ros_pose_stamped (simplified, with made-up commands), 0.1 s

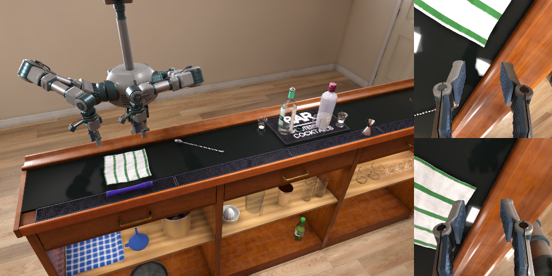R 368 -273 106, 0 0 -100, -92 -39 0, 42. L 399 -60 113, 0 0 -100, -92 -39 0, 42. Base. Camera 1682 -253 1045, -73 31 -61, 40 92 0
right_pose: {position: {x: 0.3675, y: -0.2732, z: 0.1058}, orientation: {x: 0.832, y: -0.554, z: 0.001, w: 0.002}}
right_gripper: {position: 0.0416}
left_pose: {position: {x: 0.3989, y: -0.0598, z: 0.1132}, orientation: {x: 0.832, y: -0.554, z: 0.003, w: 0.000}}
left_gripper: {position: 0.0416}
base: {forward: 0.0000, left: 0.0000, turn_left: 0.000}

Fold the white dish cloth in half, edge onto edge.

right_pose: {position: {x: 0.3764, y: -0.2645, z: 0.0882}, orientation: {x: 0.783, y: -0.621, z: 0.004, w: -0.003}}
right_gripper: {position: 0.0360}
left_pose: {position: {x: 0.4021, y: -0.0618, z: 0.0908}, orientation: {x: 0.783, y: -0.621, z: 0.002, w: 0.001}}
left_gripper: {position: 0.0360}
base: {forward: 0.0000, left: 0.0001, turn_left: 0.000}
